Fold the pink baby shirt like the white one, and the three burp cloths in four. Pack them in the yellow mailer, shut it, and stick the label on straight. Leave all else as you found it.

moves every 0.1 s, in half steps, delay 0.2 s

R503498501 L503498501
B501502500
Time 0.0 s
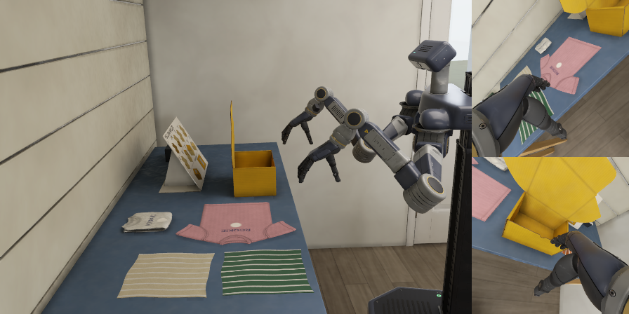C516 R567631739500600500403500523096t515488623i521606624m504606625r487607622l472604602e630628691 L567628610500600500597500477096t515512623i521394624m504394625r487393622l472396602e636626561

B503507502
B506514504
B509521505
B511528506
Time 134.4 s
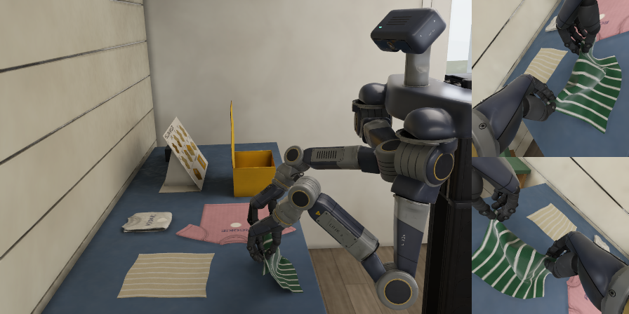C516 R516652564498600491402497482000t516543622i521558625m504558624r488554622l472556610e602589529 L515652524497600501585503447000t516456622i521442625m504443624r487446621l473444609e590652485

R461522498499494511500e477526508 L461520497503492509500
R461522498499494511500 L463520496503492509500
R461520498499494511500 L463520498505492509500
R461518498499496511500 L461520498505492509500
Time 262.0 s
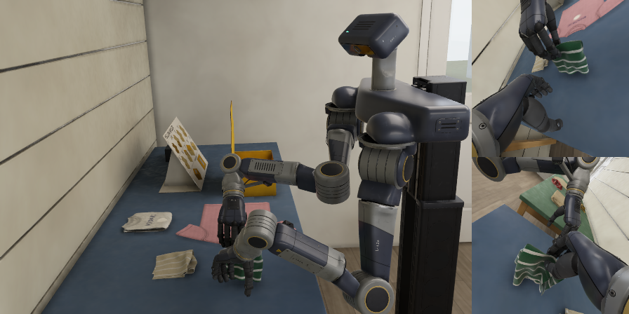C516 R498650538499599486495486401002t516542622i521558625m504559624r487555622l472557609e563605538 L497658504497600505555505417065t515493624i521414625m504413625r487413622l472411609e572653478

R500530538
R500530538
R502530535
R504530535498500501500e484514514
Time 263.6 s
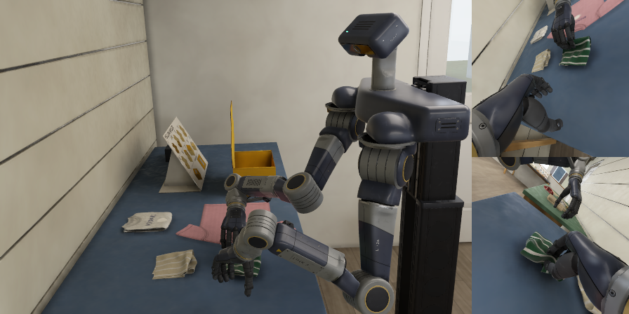C516 R498673569497594467492466406001t516542622i521558625m504559625r487555622l472557609e546619554 L497658504497600505555505417065t515493624i521414625m504413625r487413622l472411609e572653478

R502504518e474484517
hold
hold
R502498499
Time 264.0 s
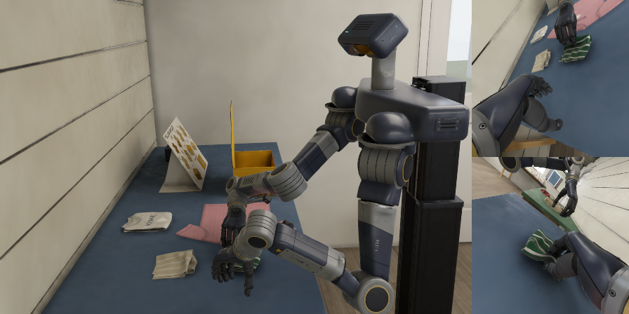C516 R498675574496592462491462408001t516542622i521558625m504559625r487555622l472557609e536612559 L497658504497600505555505417065t515493624i521414625m504413625r487413622l472411609e572653478

R501498502502500499500
R501498504504500499500
R501498504506500500500t500505498i499495499
R503498503506502500500t499500500i500498500m500499500r500502500l500502500
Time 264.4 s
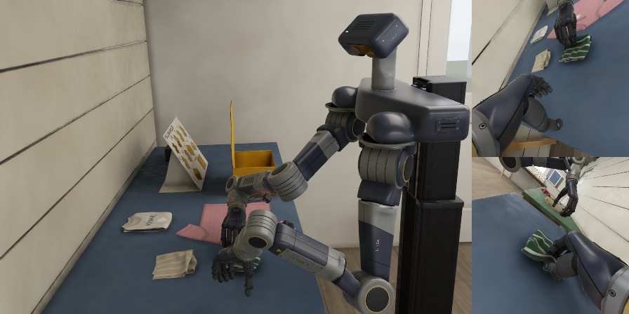C516 R498674574496593464491463407001t516542622i521558625m504559625r487555622l472557609e536612559 L497658504497600505555505417065t515493624i521414625m504413625r487413622l472411609e572653478

R504498505506502500500t499493501i500503500m500503500r500506500l500506500
R502500506508500499500t499491502i500504500r500507500l500507500
R502500506508500499500t499488502i500508501m500506501r500508500l500508500
R502498506506502500500t500492501i500505500
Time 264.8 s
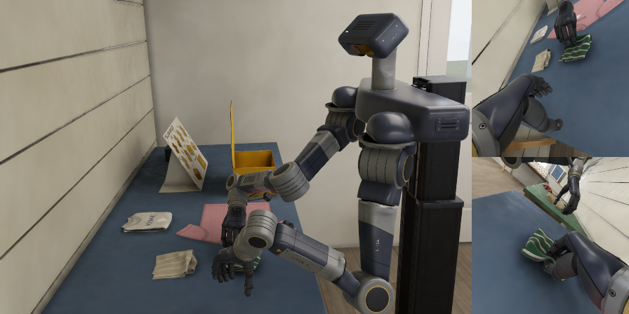C516 R499674575496595469491469406009t515536623i521560625m504561625r487560622l472562609e537612557 L497658504497600505555505417065t515493624i521414625m504413625r487413622l472411609e572653478

R504498505506502500500t500494500i500505500m500505500r500505500l500505500
R503498503506500500500t500497500
R501500504506500498500t500496500i500504500m500505499r500505500l500505500
R502500506506502498500m500503500
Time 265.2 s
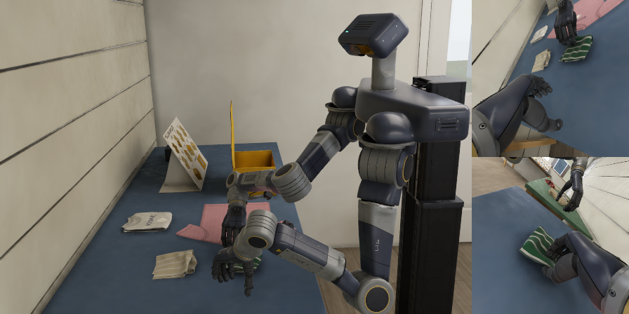C516 R499674576497596474490474404024t515527624i521566625m504566625r487566622l472568609e539611556 L497658504497600505555505417065t515493624i521414625m504413625r487413622l472411609e572653478

R502498506506502500500t500495500i500505500m500505500r500505500l500505500
R502498506508502499500
R501498504508502499500t500495500i500505500m500505500r500505500l500505500
R503500503506500500500
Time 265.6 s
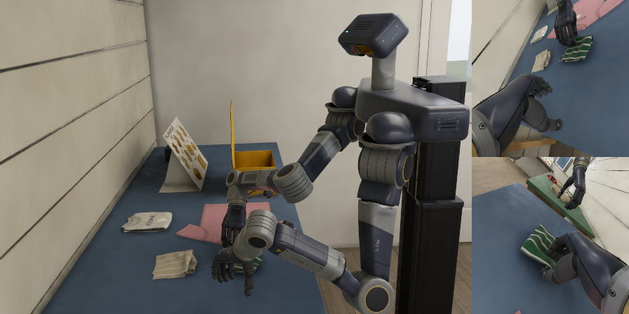C516 R499674577497598479488479403033t515523624i521571625m504571625r487572622l472574609e540611555 L497658504497600505555505417065t515493624i521414625m504413625r487413622l472411609e572653478

R503500508504500501500
R503500514
R502498518
R502498518e487498511
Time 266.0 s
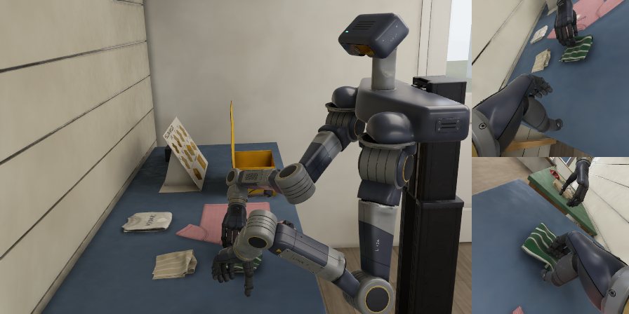C516 R499675579497598482488482402039t515520624i521574625m504574625r487575622l472577609e540612555 L497658504497600505555505417065t515493624i521414625m504413625r487413622l472411609e572653478

R502500518
R503500516
R503500516
R501498516
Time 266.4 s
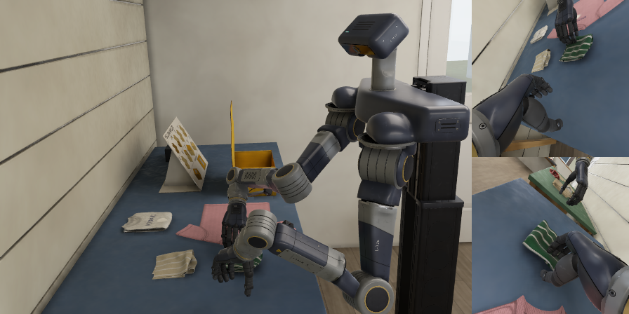C516 R499675583497598482488482402040t515520624i521574625m504575625r487575622l472577609e538612557 L497658504497600505555505417065t515493624i521414625m504413625r487413622l472411609e572653478

R501488516
R503468514e488482502
R504452511e480460498
R501446510e476446498
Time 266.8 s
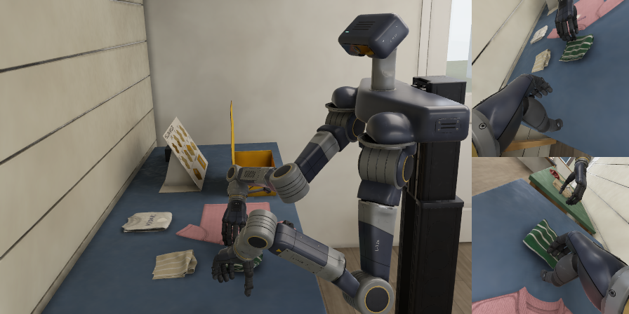C516 R499671586497598482488482402040t515520624i521574625m504575625r487575622l472577609e536611558 L497658504497600505555505417065t515493624i521414625m504413625r487413622l472411609e572653478

R499448509502508499500t500498500i500502500m500502500r500501500l500501500e478438497
R494452508501522497500e483434493
R492454507501530497500t500497500i500503500m500503500r500503500l500503500e488426489
R492454507504532499500e494424489
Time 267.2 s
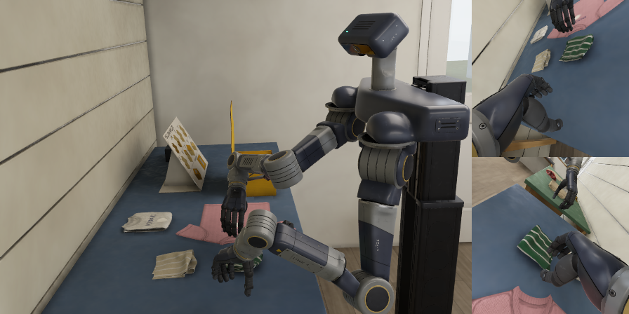C516 R498660588496598483480483404042t515518624i521576625m504576625r487576622l472578609e532598557 L497658504497600505555505417065t515493624i521414625m504413625r487413622l472411609e572653479

R492452507504534499500t500496500i500503500m500503500r500503500l500503500e501424489
R492454507503534497500e505424490 Le500500500
R490454508503532497500t500496500i500503500m500503500r500503500l500503500e511432488
R490454508504532499500e518448485
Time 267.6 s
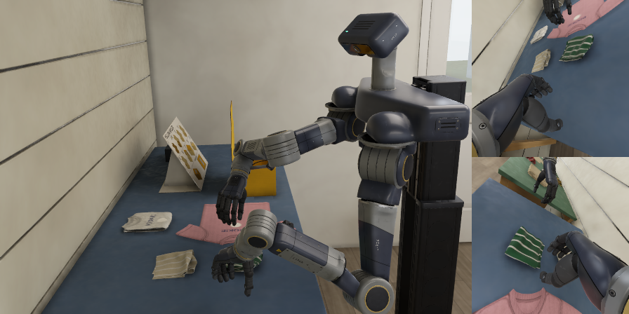C516 R496651589494599486459485410048t515515624i521578625m504579625r487579622l472581609e531585555 L497658504497600505555505417065t515493624i521414625m504413625r487413622l472411609e572653479

R490452508504534499500t500497500i500503500m500503500r500504500l500503500
R491452505503534497500
R491454505503532497500t501497500i500503500m500503500r500503500l500503500
R490454508504532499500
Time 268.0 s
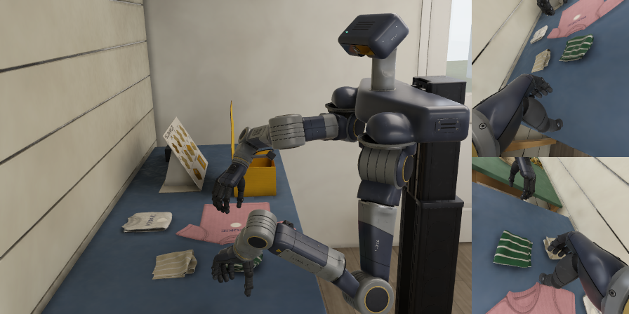C516 R493640590493599491435489425055t514512624i521582625m504582625r487583622l472585609e537571551 L497658504497600505555505417065t515493624i521414625m504413625r487413622l472411609e572653478

R492464507502526499500i500502500e526490478
R499482503t500499500
R501496502500502500500
hold
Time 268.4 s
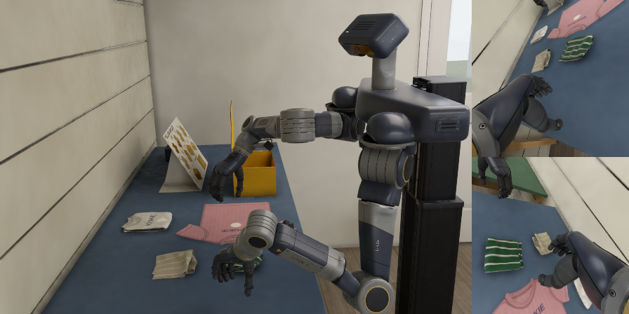C516 R492633591493600494422490438059t515510624i521584625m504584625r487584622l472587609e542568547 L497658504497600505555505417065t515493624i521414625m504413625r487413622l472411609e572653478

hold
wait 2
R503502503
hold
R503500501
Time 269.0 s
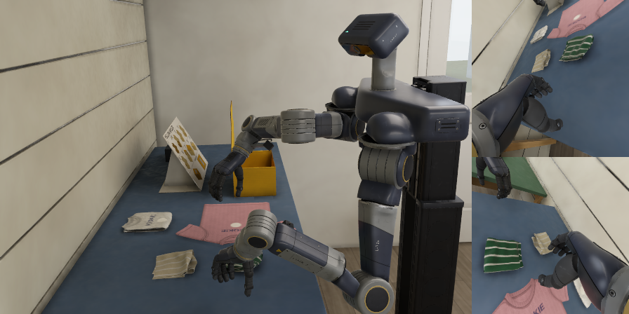C516 R492633592493600494422490438060t515509624i521584625m504584625r487584622l472587609e542568547 L497658504497600505555505417065t515493624i521414625m504413625r487413622l472411609e572653478

hold
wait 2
R501498504503502501500
R497494510
R491488516501506502500e491510505
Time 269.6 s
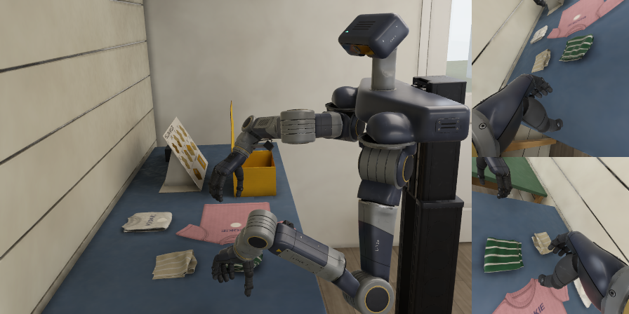C516 R492633592493600494422491438060t515509624i521584625m504584625r487584622l472587609e542569547 L497658504497600505555505417065t515493624i521414625m504413625r487413622l472411609e572653478

R485482524499510504500e487516506
R481476532502512506500e487518506
R477470538503514508500e483522512
R473464543503516509500e479532513
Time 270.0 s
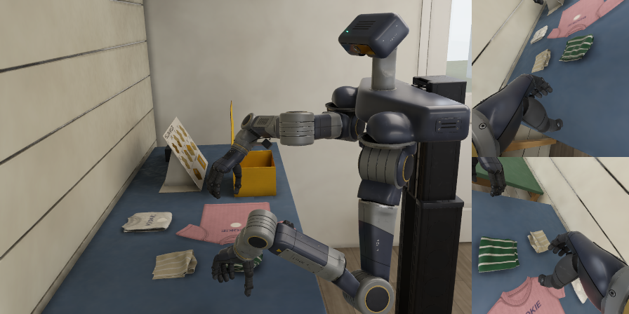C516 R489630596490599495419489442060t515509624i521584625m504584625r487584622l472587609e540571548 L497658504497600505555505417065t515493624i521414625m504413625r487413622l472411609e572653479

R472458548503516509500e476532517 L503498501
R471452550504518511500e475538519
R471446550504518511500e474544522
R473442550504518511500e472542529
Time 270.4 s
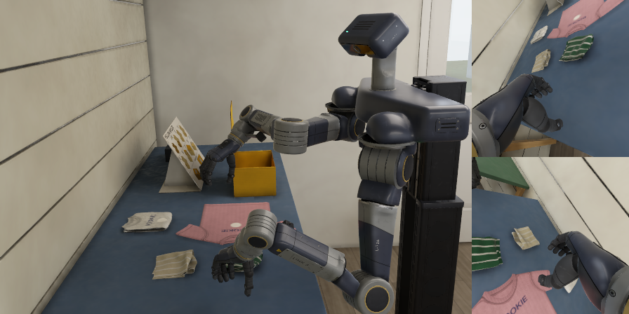C516 R482622605483599500414485452060t515509624i521584625m504584625r487584622l472587609e535578551 L497659504497600505555505417065t515493624i521414625m504413625r487413622l472411609e572653479

R474440547506518513500e473546533
R476436540506516513500e475548532
R478436533506516511500e474554541
R481440524507514508500e476556546
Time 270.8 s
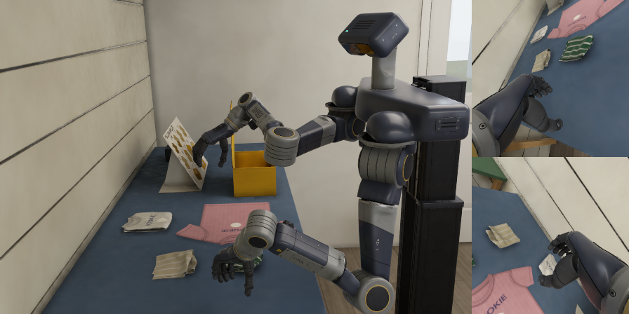C516 R475609616475597507409479463060t515509624i521584625m504584625r487584622l472587609e529588558 L497659504497600505555505417065t515493624i521414625m504413625r487413622l472411609e572653479

R481448513508510506500e480558545
R482456504508508504500e482558551
R485466494508508499500e485560556
R487478487508508497500e490560558
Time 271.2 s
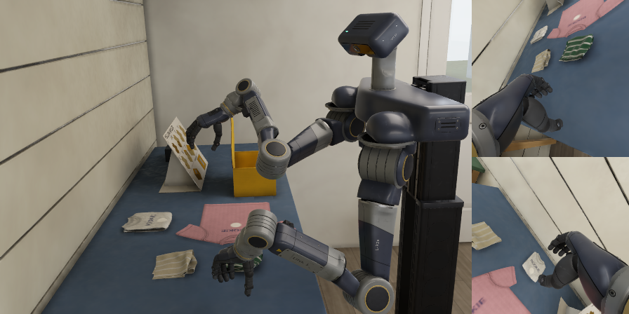C516 R470596620471595515407477470060t515509624i521584625m504584625r487584622l472587609e525600568 L497659504497600505555505417065t515493624i521414625m504413625r487413622l472411609e572653479

R487488481508506497500e494558561
R487494479507506496500e495552565
R485496480506508498500e496546569
R483496481503510503500e499540570
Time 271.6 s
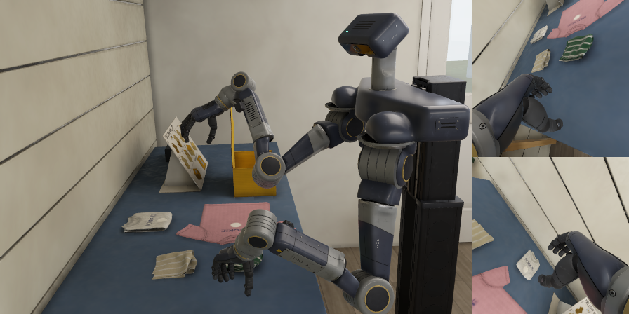C516 R467592617474594522406480474060t515509624i521584625m504584625r487584622l472587609e523610578 L497658504497600505555505417065t515493624i521414625m504413625r487413622l472411609e572653479

R481492481503508508500e499532572
R479488482500506513500e501524576
R478490480498506513500e503518577
R480496477496504512500e506514574
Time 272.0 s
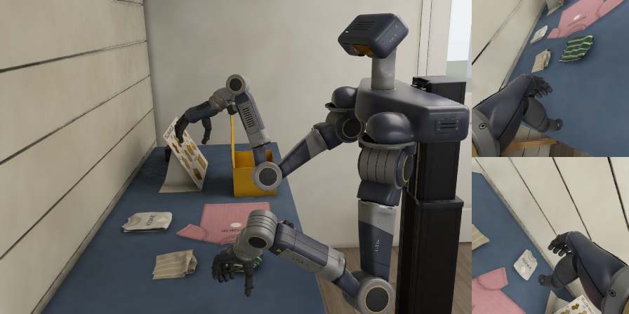C516 R462591613474593528404479480060t515509624i521584625m504584625r487584622l472587609e523620598 L497658504497600505555505417065t515493624i521414625m504413625r487413622l472411609e572653479

R483504476495502510500e508512573
R486518473494500506500e512512572
R488530472491500503500e515510569
R493542473489500499500e520508565
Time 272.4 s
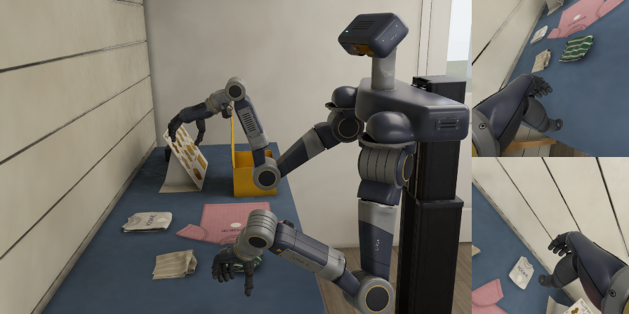C516 R457591607468591526406471483060t515509624i521584625m504584625r487584622l472587609e524622614 L497659504497600505555505417065t515493624i521414625m504413625r487413622l472411609e572653479

R498552475490500495500e521508561
R503558478487500492500e523506555
R506562481485500488500e524506551
R510564486487502487500e524506545
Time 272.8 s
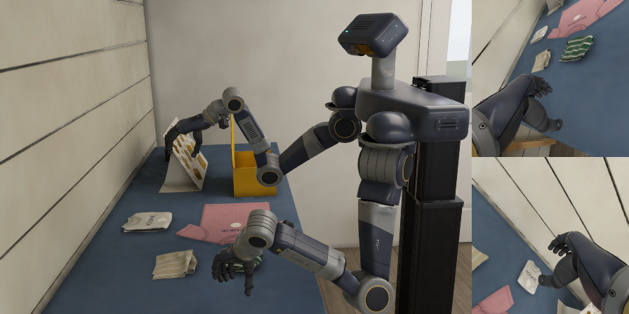C516 R456602601470593520405472486060t515509624i521584625m504584625r487584622l472587609e529624627 L497658504497600505555505417065t515493624i521414625m504413625r487413622l472411609e572653479

R513566489487504487500e523506541
R516564490487504486500e522504539
R518560492488504485500e520502533
R519554493489504487500e520502527
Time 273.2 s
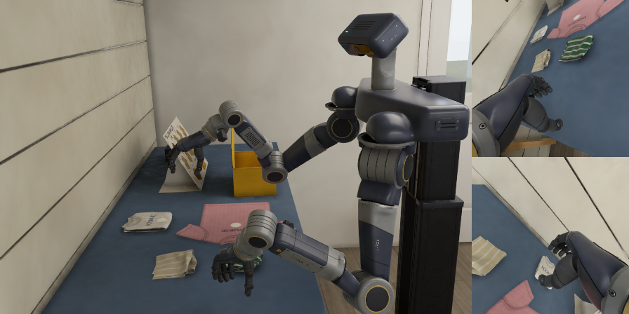C516 R458616597479597511402480490060t515509624i521584625m504584625r487584622l472587609e534625637 L497658504497600504555505417065t515493624i521414625m504413625r487413622l472411609e572653478

R519548493489504487500e519502523
R518542496492504488500e515500518
R514534497493504492500e512500515
R512524498494504494500e508500512
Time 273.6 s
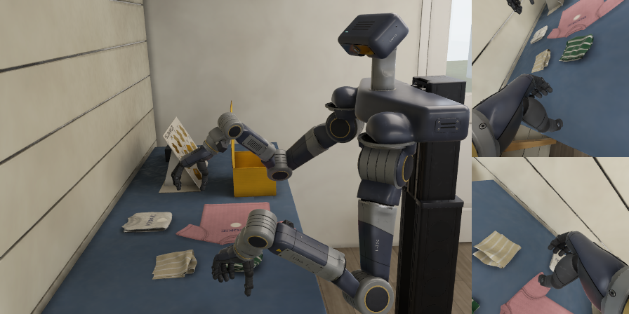C516 R461627596489599504401489494060t515509624i521584625m504584625r487584622l472587609e537625641 L497658504497600504555505417065t515493624i521414625m504413625r487413622l472411609e572653479

R510516499496502495500e504500507
hold
hold
hold
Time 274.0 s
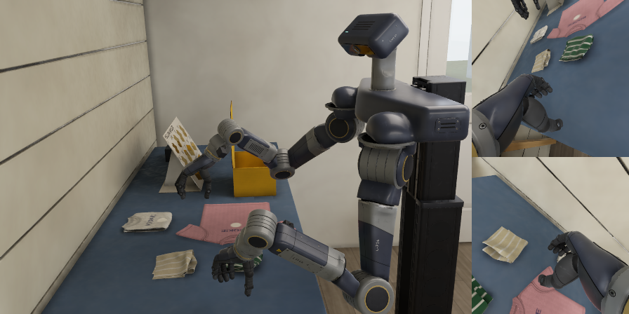C516 R464633595494600500400494497060t515509624i521584625m504584625r487584622l472587609e540626644 L497658504497600504555505417065t515493624i521414625m504413625r487413622l472411609e572653479

hold
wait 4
B496495500
B491488500
B485480500
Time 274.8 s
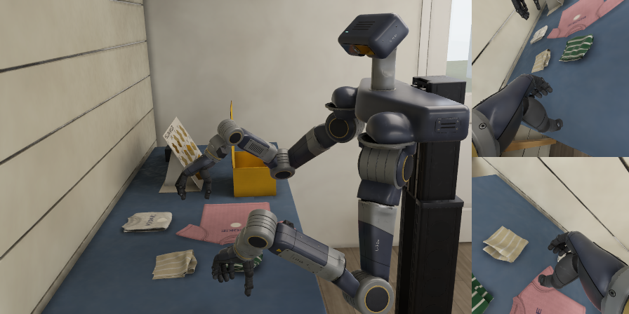C516 R464633595495600500400495497060t515509624i521584625m504584625r487584622l472587609e540626644 L497659504497600505555505417065t515493624i521414625m504413625r487413622l472411609e572653479

B480473499
R506498506 B475466499
B471460499
B468456500
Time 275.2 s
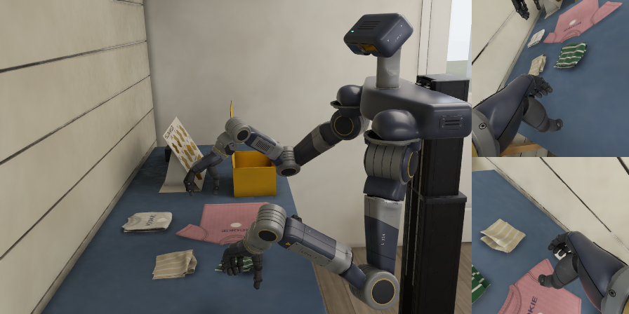C516 R473633607494600500400494497060t515509624i521584625m504584625r487584622l472587609e549626656 L506658516497600505555505417065t515493624i521414625m504413625r487413622l472411609e581653491

B465452500
B462448499
B460446499
B460445499
